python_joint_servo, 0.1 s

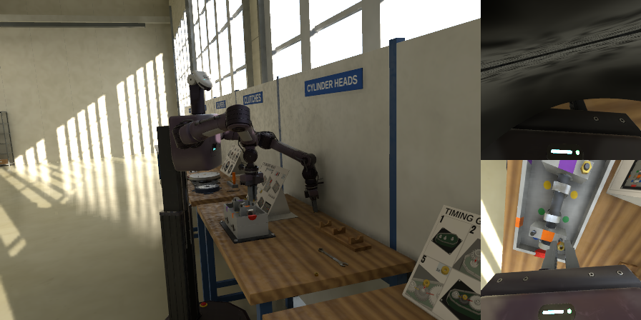R joints 105 24 -113 127 -68 1 -133, 327 -65 171, -1 0 -100, 61 79 0, 12. L joints 72 34 -97 57 -62 -7 124, 599 288 18, 12 2 -99, 20 -98 0, 26. Torso joints 814. Base. Camera 697 -1632 579, -26 96 -13, 97 25 -6
right.servo_j([1.838, 0.428, -1.977, 2.213, -1.189, 0.025, -2.320])
right.gripper.move(0.012)
left.servo_j([1.260, 0.598, -1.698, 0.991, -1.073, -0.118, 2.161])
left.gripper.move(0.026)
torso.move(0.814)
base.move(0.000, 0.000, 0.000)

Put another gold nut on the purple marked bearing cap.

right.servo_j([1.837, 0.427, -1.977, 2.211, -1.189, 0.025, -2.322])
right.gripper.move(0.000)
left.servo_j([1.252, 0.593, -1.699, 0.982, -1.067, -0.119, 2.160])
left.gripper.move(0.000)
